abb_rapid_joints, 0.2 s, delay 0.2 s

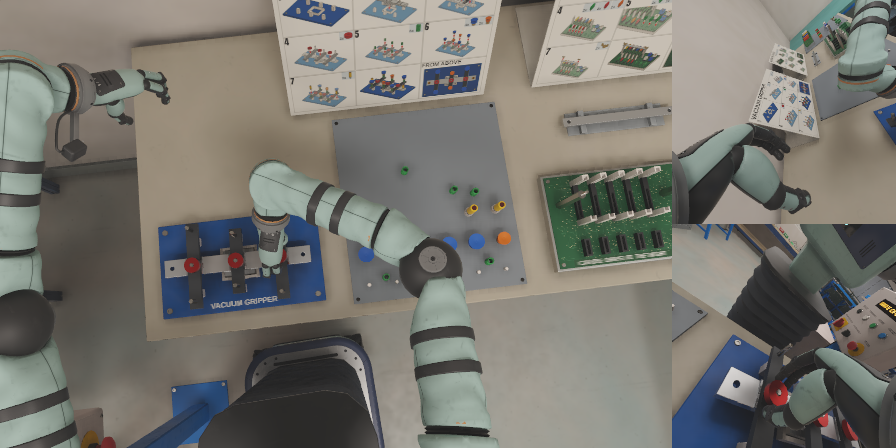R joints 77 25 -75 66 149 -107 -71, 432 -27 61, 0 0 -100, -92 38 0, 31, tips 13 18 105, 20 61 106, 5 61 105. L joints 91 31 -43 36 118 -95 -12, 662 123 296, 0 0 -100, -49 87 0, 50, tips 13 -8 105, 20 -71 106, 5 -71 106. Torso joints 298. Base. Camera 308 -125 1042, 17 -2 -99, -15 -99 0
T_ROB_R: MoveAbsJ [76.7,25.3,-75.5,66.4,149.2,-107.3,-71.3], vmax, fine, tool0;
T_ROB_R: g_MoveTo 30.6;
T_ROB_R: Set_thumb [12.6,17.6,104.5];
T_ROB_R: Set_index [20.1,60.9,105.7];
T_ROB_R: Set_middle [4.9,60.8,104.9];
T_ROB_L: MoveAbsJ [91.0,31.3,-42.8,35.8,118.2,-94.8,-11.7], vmax, fine, tool0;
T_ROB_L: g_MoveTo 50.0;
T_ROB_L: Set_thumb [12.6,-8.1,104.6];
T_ROB_L: Set_index [20.3,-70.6,105.5];
T_ROB_L: Set_middle [5.4,-70.7,105.6];
Set_torso [298.3];
Set_base [0.0,0.0,0.0];

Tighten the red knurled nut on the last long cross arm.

T_ROB_R: MoveAbsJ [76.4,25.7,-75.4,66.7,148.9,-106.5,-70.7], vmax, fine, tool0;
T_ROB_R: g_MoveTo 21.8;
T_ROB_R: Set_thumb [12.7,21.7,104.5];
T_ROB_R: Set_index [20.1,56.4,105.4];
T_ROB_R: Set_middle [5.4,58.2,105.5];
T_ROB_L: MoveAbsJ [91.1,31.2,-42.8,35.6,118.2,-94.7,-11.8], vmax, fine, tool0;
T_ROB_L: Set_thumb [12.7,-7.8,104.6];
T_ROB_L: Set_index [20.3,-71.2,105.5];
T_ROB_L: Set_middle [5.4,-71.2,105.7];
